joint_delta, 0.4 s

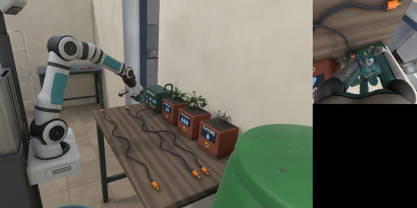R joints -27 13 106 3 29 -4, 616 292 892, 47 27 -84, 74 40 54, 21, tips 0 31 91, 14 -4 147, -7 -14 108, 2 -9 124, -13 -4 146. Torso joints 460. Base. Camera 95 -908 1338, 45 83 -34, 88 -47 2

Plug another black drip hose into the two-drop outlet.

R511516470649570219509t500497510i500500500m495497485r510492483l500500500 B500500500
